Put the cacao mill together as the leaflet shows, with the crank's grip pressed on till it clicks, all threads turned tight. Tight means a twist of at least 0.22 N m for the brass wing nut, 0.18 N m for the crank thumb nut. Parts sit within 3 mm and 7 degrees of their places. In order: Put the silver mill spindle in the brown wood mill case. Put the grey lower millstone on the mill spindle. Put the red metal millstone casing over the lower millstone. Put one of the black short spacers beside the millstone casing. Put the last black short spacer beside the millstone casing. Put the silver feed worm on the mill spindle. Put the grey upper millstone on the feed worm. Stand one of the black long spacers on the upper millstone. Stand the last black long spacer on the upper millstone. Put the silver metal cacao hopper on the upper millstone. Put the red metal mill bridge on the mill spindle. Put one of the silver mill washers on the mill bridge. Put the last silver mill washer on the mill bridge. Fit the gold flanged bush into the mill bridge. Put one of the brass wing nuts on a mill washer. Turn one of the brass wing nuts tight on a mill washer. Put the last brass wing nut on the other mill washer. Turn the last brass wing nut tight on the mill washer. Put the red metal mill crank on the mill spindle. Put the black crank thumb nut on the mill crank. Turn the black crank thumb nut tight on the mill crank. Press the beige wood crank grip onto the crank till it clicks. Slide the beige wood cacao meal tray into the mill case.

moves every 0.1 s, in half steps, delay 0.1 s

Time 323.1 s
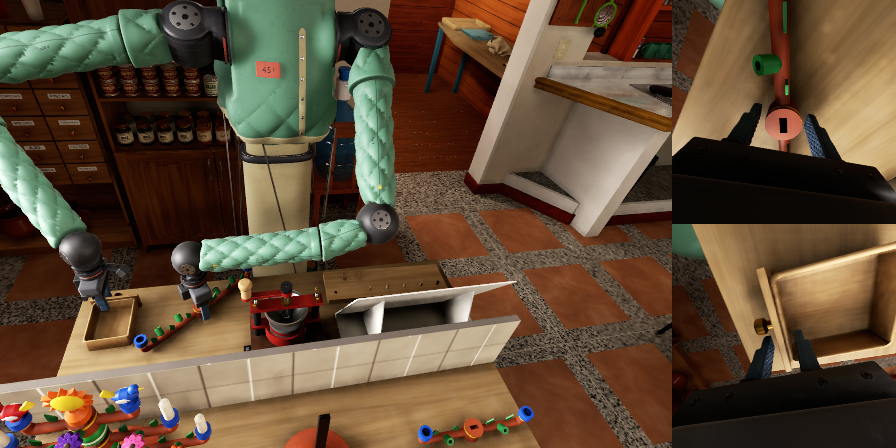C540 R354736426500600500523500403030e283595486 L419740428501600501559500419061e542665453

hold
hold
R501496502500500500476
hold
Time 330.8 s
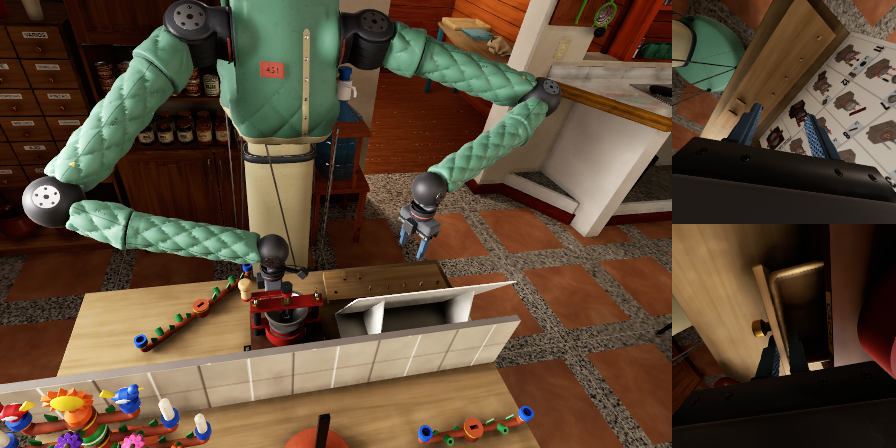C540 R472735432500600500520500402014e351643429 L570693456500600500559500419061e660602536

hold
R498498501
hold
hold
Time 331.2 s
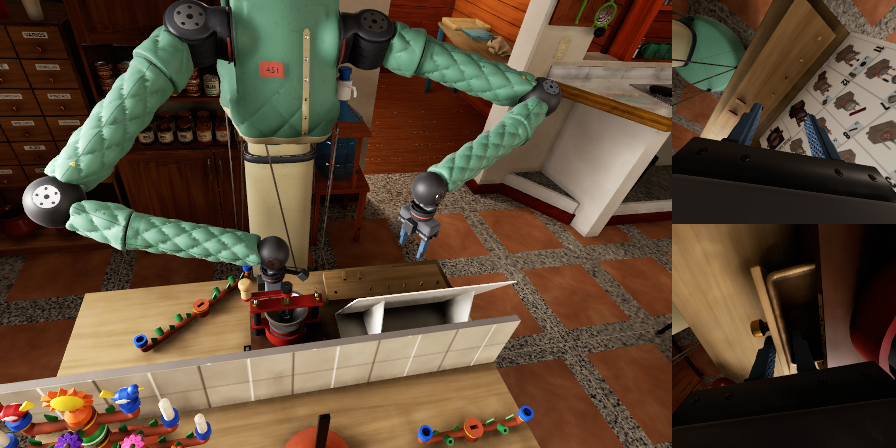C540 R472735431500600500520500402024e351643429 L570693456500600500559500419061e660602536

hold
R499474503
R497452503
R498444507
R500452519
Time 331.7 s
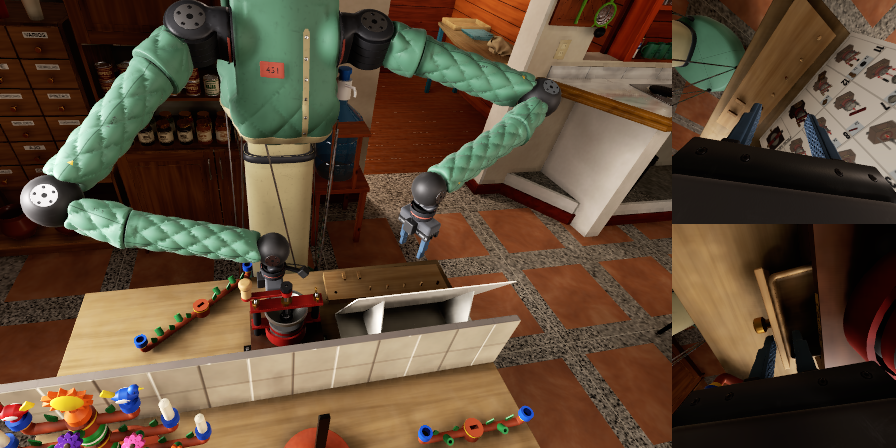C540 R472729432500600500520500402024e350641428 L570693456500600500559500419061e660602536

R504470545e509498495
R507488569e515512500
R509504581e518524505
R509514573
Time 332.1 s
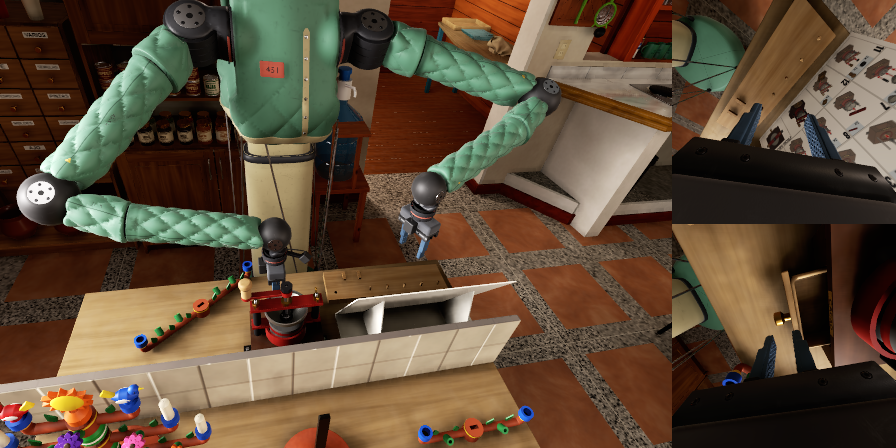C540 R473724442500600500520500402024e351642428 L570693456500600500559500419061e660602536

R505534549
R501552516
R501548485
R505532463
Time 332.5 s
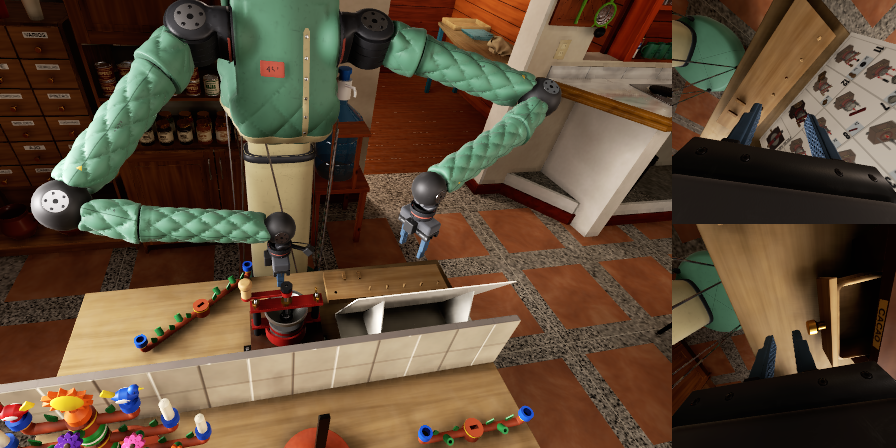C540 R474732449499600500520500402024e354648430 L570693456500600500559500419061e660602536

R508514451
R509502449
R507496458
R502496474
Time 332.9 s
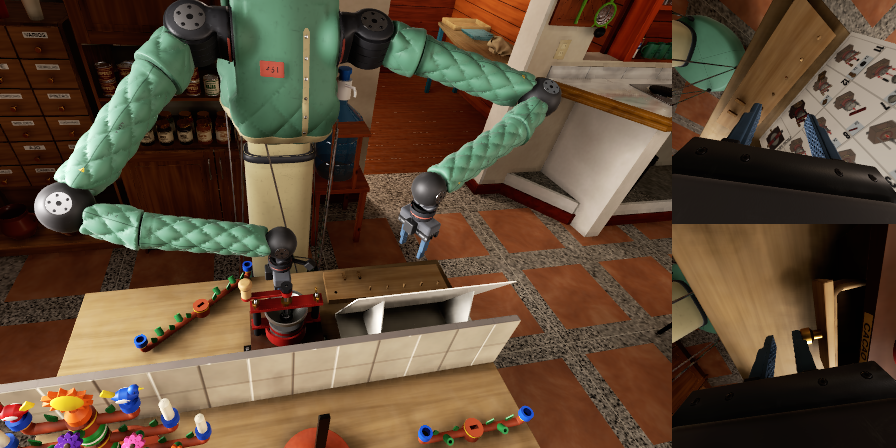C540 R476735439500600500520500402024e356647428 L570693456500600501559500419061e660602536

R500498487
R499498490
R500498494
hold
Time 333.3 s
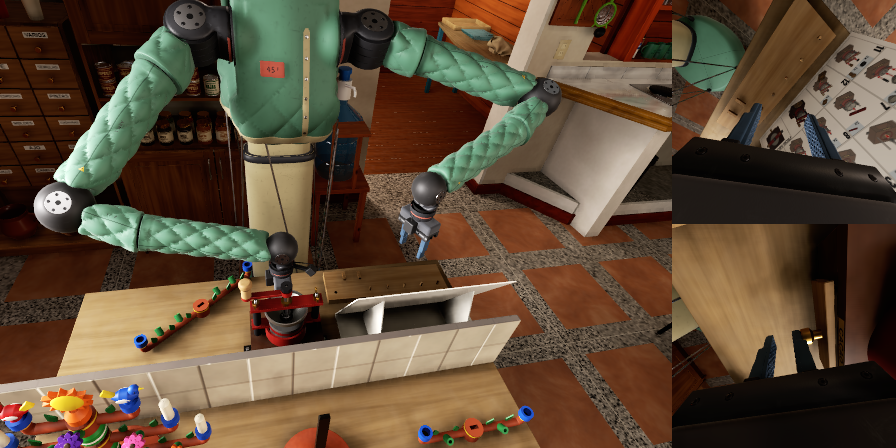C540 R477735436500600500520500402024e356646428 L570693456500600500559500419061e660602536

hold
R495494516
R487488531500498500500
R467480534500490500500
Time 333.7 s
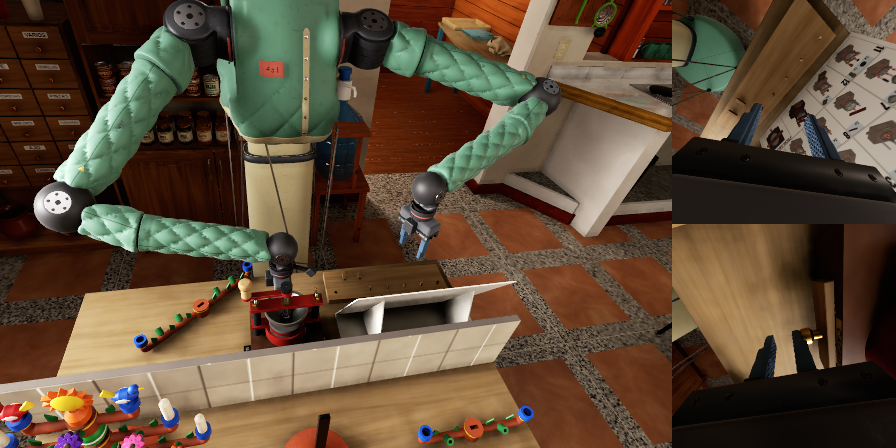C540 R477735438500600500520500402024e355646429 L570693456500600501559500419061e660602536

R446468521499484498539e454464502
R427454507499478498500
R417446495500472500500
R403456485501466502500
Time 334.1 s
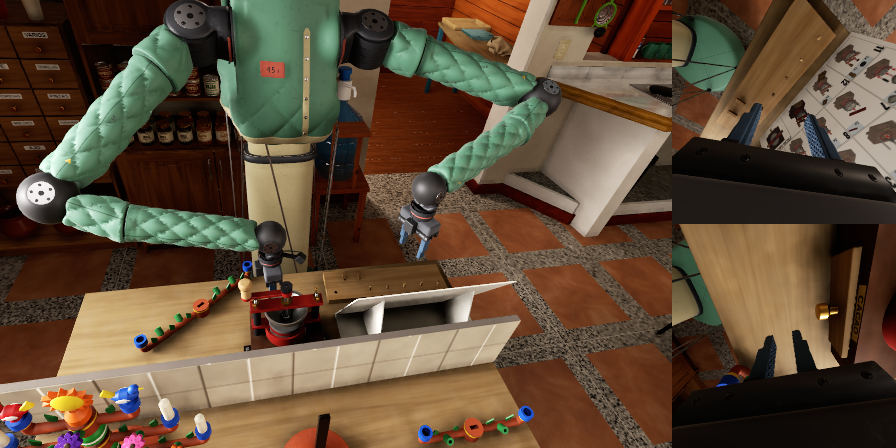C540 R465728441500600500532500405024e342636430 L570693456500600500559500419061e660602536

R392470476500462500500
R383490470500460500500
R380504467500458500500e416432539
R387510467500460500500
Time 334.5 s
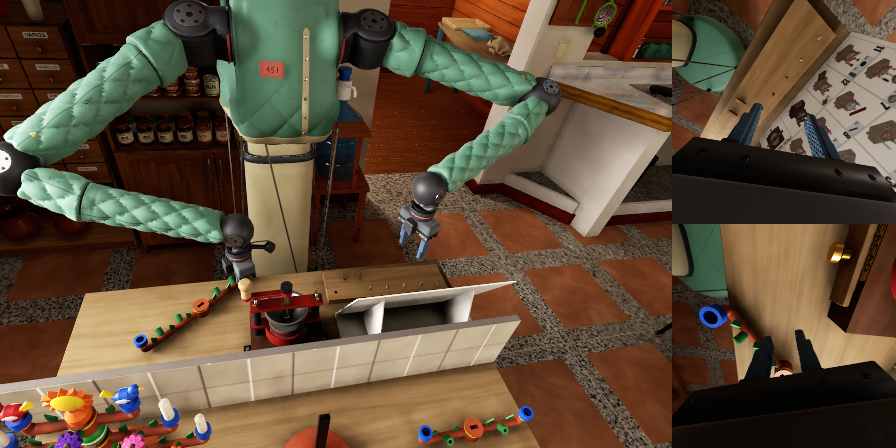C540 R443723436500600500557500418053e322622438 L570693456500600500559500419061e660602536

R397510468500464500500
R421510477501472502500
R444506482501480502500
R463504489500486500500
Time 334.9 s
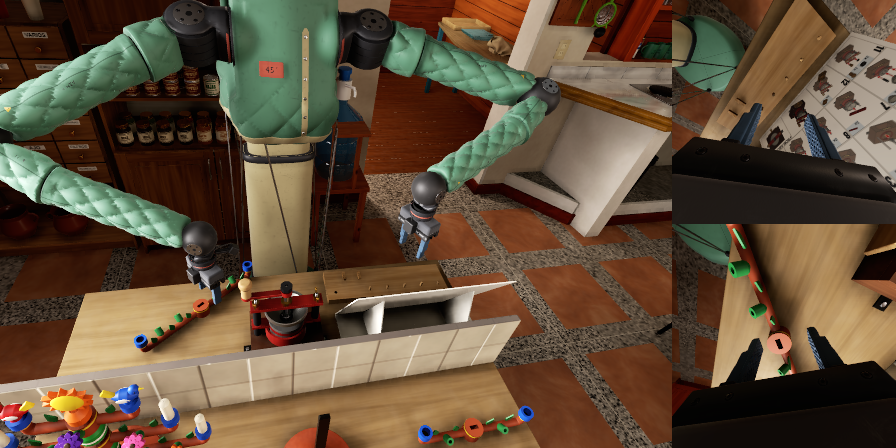C540 R424725430500600500575500433063e311614446 L570693456500600500559500419061e660602536

R473504494500492500500
R485502499500496500500
hold
hold
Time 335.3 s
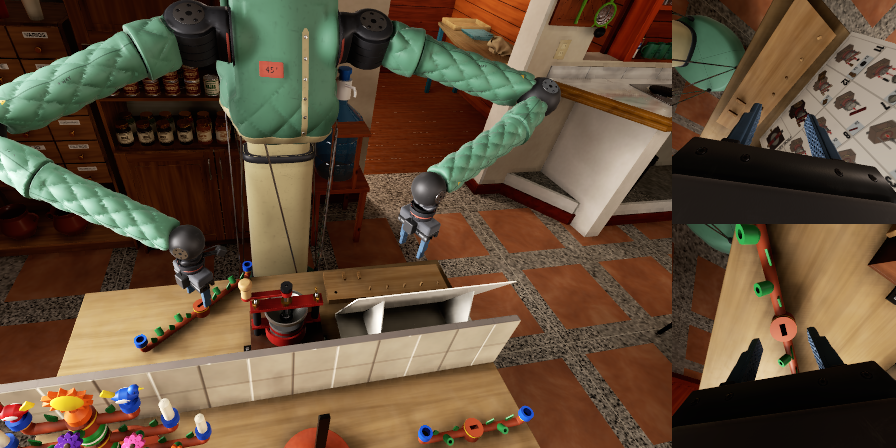C540 R419726428500600500578500438063e309612448 L570693456500600501559500419061e660602536

hold
hold
hold
R501498502
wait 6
R497518503
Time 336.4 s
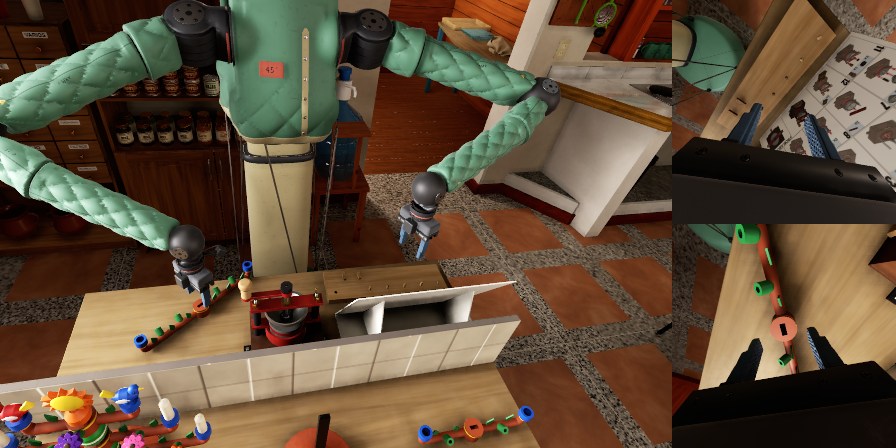C540 R419726428500600500578500437063e309613448 L570693456500600501559500419061e660602536

R496540501e517514486
R496552501
R497550499
R499542503
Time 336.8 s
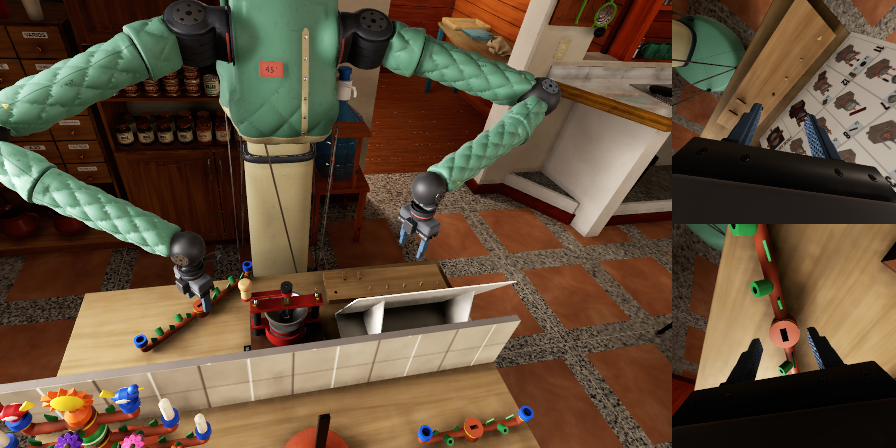C540 R419735428500600500578500437063e312616446 L570693456500600500559500419061e660602536

R499528503
R499514503
hold
hold
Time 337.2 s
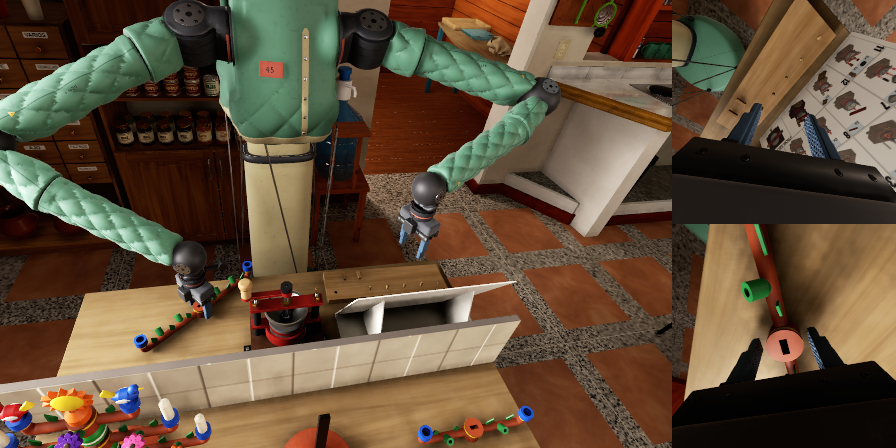C540 R419740428500600500578500437063e313618446 L570693456500600500559500419061e660602536

R501496502500500500475
hold
hold
hold
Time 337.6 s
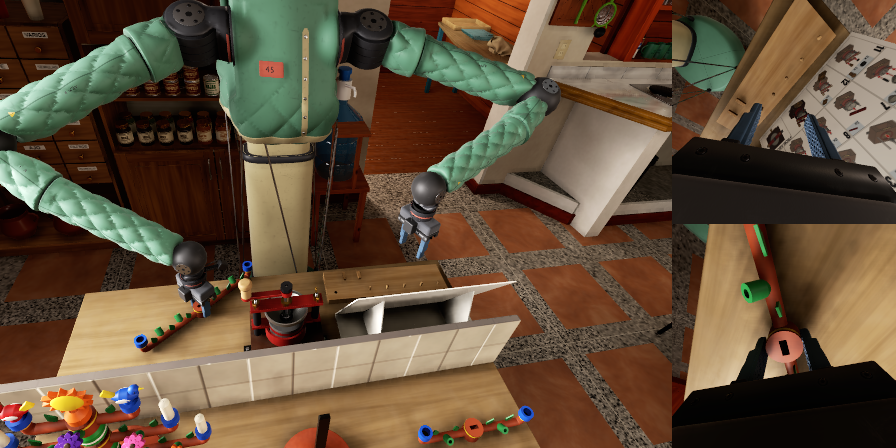C540 R419740428500600500578500437043e313618446 L570693456500600501559500419061e660602536

hold
hold
R512498505500514500500
R525498507500530500500
R535498510500540500500
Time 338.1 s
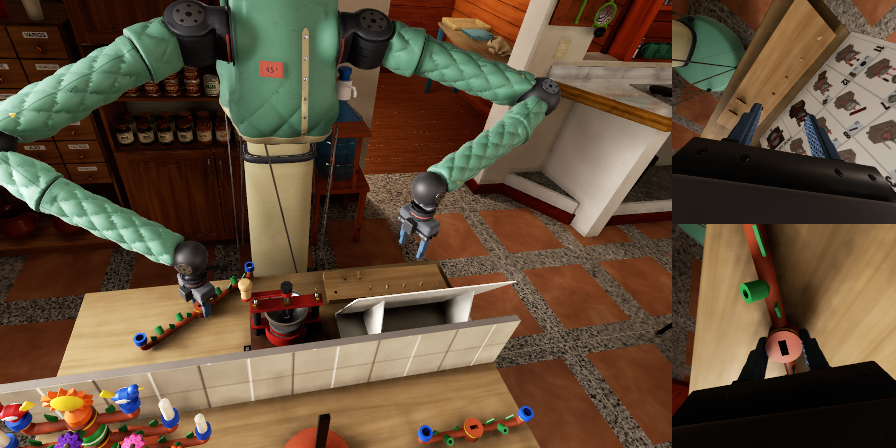C540 R421740429500600500571500430043e314620446 L570693456500600500559500419061e660602536

R537498509500542500500
R537498509500542500500
R539498511500542500500
R537498509500542500500e527528487
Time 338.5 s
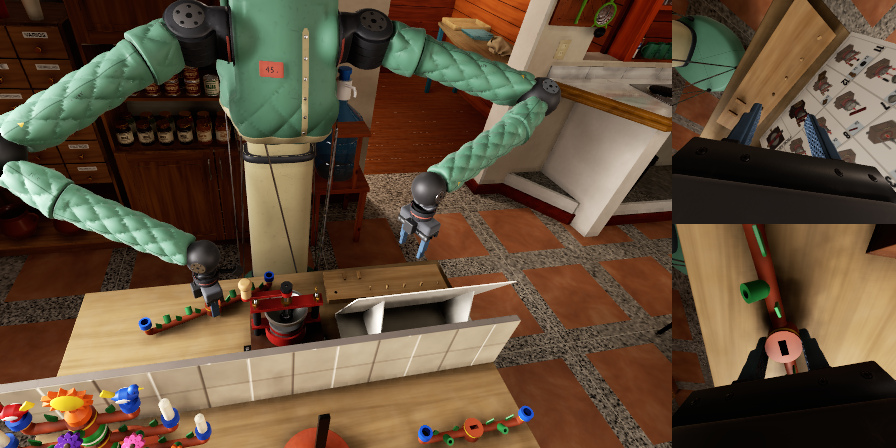C540 R429740430500600500546500411043e318627445 L570693456500600501559500419061e660602536

R535498510500540500500e527526487
R530498507500534500500e524524490
R523498505500526500500e518518492
R512498505499514498500
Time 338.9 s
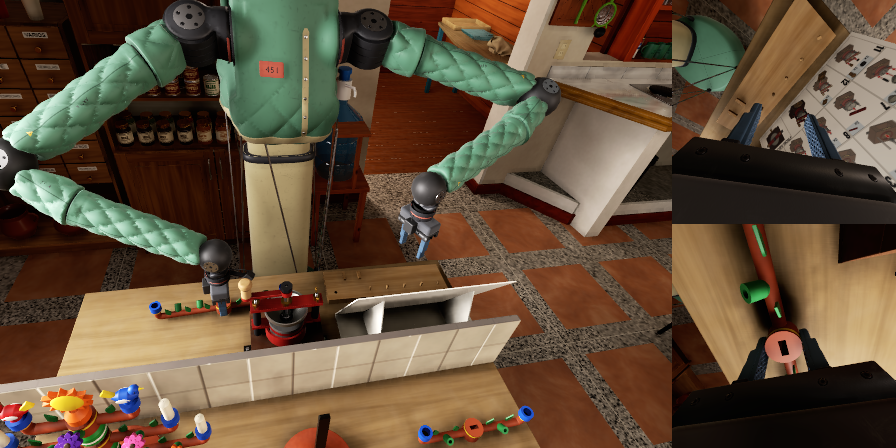C540 R435740431500600500521500402043e322631443 L570693456500600500559500419061e660602536

R503498503
R499498503500500500500
hold
R498498501500500500518
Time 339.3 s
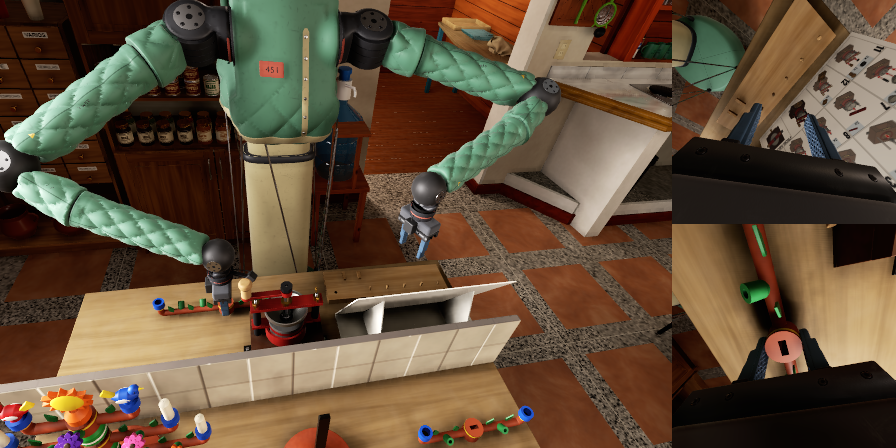C540 R436740432500600500519500402043e322632443 L570693456500600500559500419061e660602536

hold
hold
hold
R499494503
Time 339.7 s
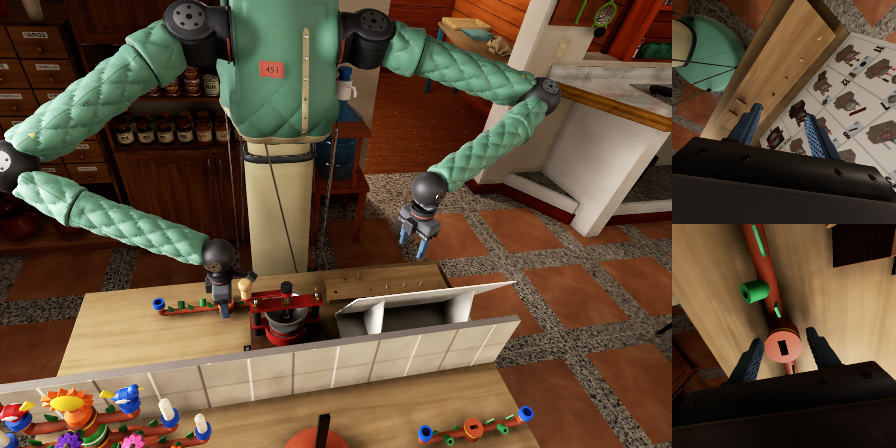C540 R436740432500600500519500402061e322631443 L570693456500600501559500419061e660602536

R499480503
R499462503
R497442505
R499428509
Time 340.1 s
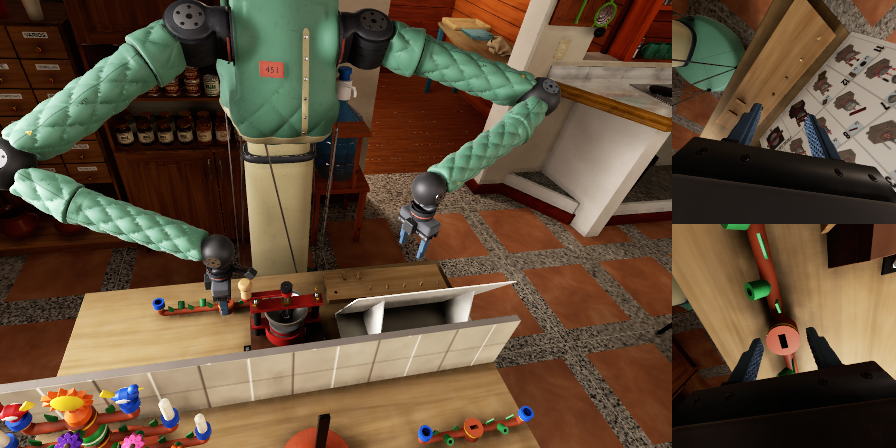C540 R436733432500600500519500402061e321629443 L570693456500600501559500419061e660602536

R494416521
R493412530e481462500
R494428527
R495444516
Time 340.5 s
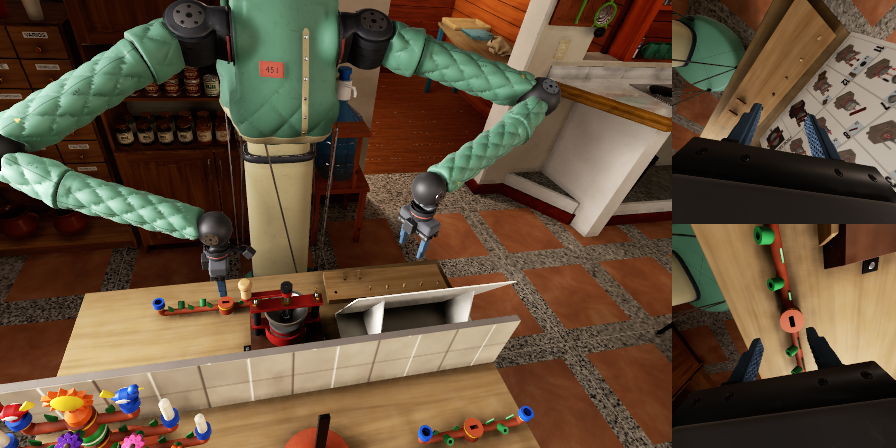C540 R435717436500600500519500402061e316621444 L570693456500600500559500419061e660602536

R497458516
R497468516
R495482512
hold
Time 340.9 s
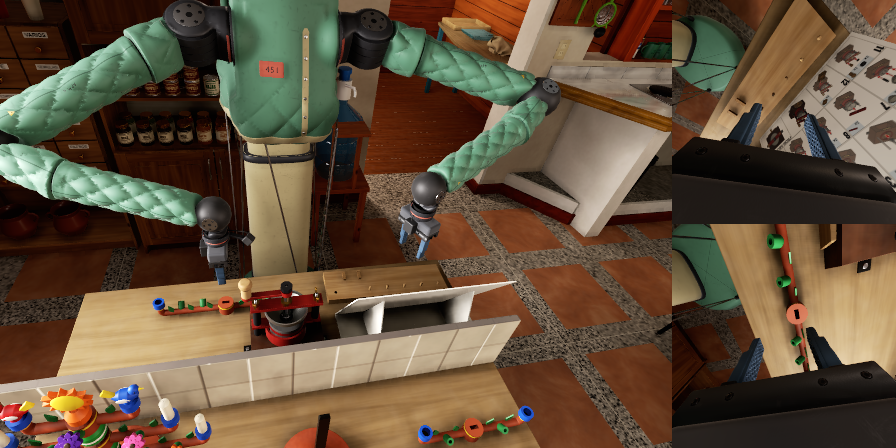C540 R435710439500600500520500402061e314619445 L570693456500600501559500419061e660602536

hold
hold
R499498503
hold
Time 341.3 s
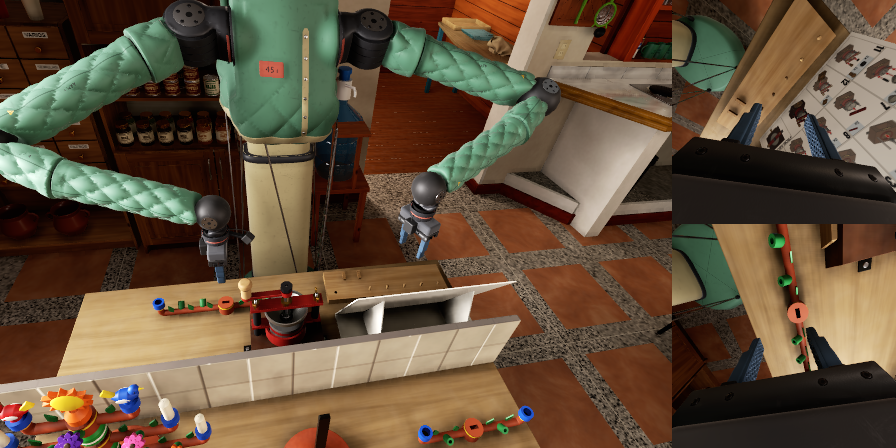C540 R435710439500600500519500402061e314619445 L570693456500600500559500419061e660602536

hold
hold
hold
hold
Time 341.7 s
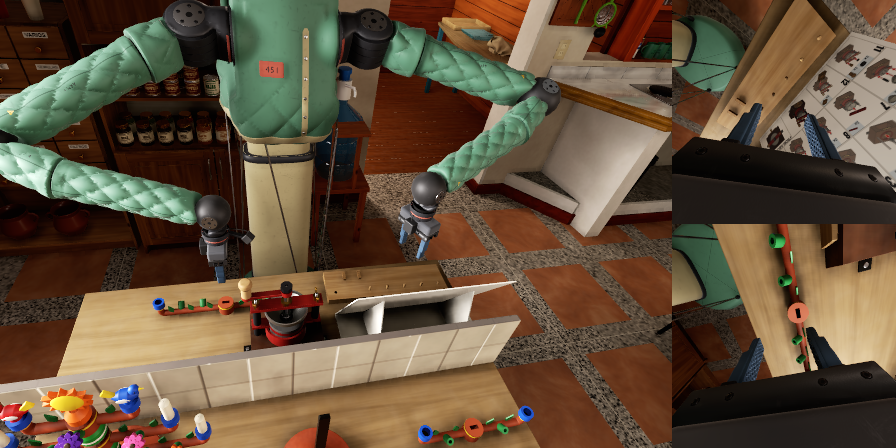C540 R435710439500600500519500402061e314619445 L570693456500600500559500419061e660602536

done
